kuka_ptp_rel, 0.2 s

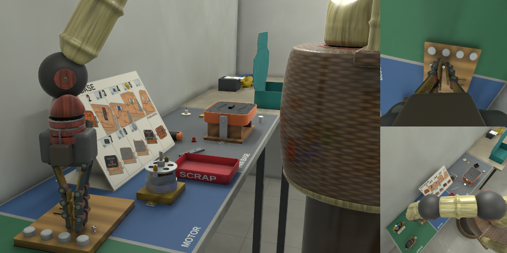R joints -52 55 29 64 0 31 -64, 441 533 41, 0 1 -100, 90 43 0, 7. Torso joints 413. Base. Camera -88 995 414, 49 -83 -27, -86 -51 0

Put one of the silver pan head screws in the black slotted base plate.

PTP_REL {A1 0.02, A2 -0.36, A3 -0.02, A4 0.21, A5 0.00, A6 0.18, A7 -0.01}
GRIP(0.0)
